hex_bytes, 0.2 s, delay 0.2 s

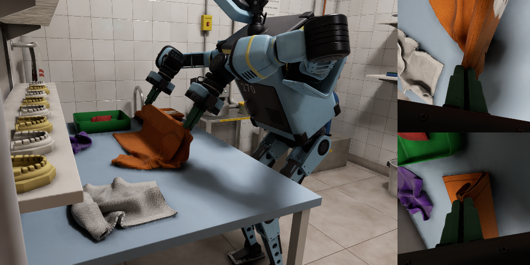R -203 241 1236, -50 83 -24, 75 55 37, 3. L -25 240 885, -50 83 -25, 74 56 38, 3. Base. Camera 1129, 1 28 96, 100 -3 0

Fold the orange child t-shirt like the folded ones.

7FD94C83C7BB802801FF880095083A7C88077FDFF7800800800
